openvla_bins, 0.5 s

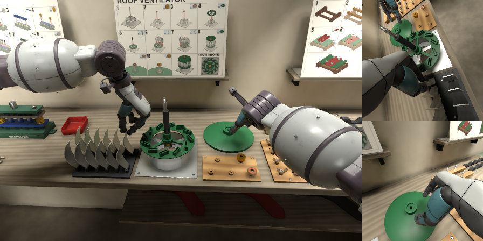R 220 20 879, -33 49 81, 75 -38 54, 38, tips 21 18 153, 22 98 154, 8 54 93. L -183 30 806, -42 74 53, -89 -23 -39, 0, tips 22 -47 153, 25 -68 156, 9 -54 92. Base. Camera 574, -3 -84 -55

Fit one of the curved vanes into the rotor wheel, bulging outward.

128 128 128 128 128 128 82 128 128 128 128 128 128 128 128 128 131 82 99 130 128 124 1 129 120 125 129 136 125 128 129 125 128 128 128
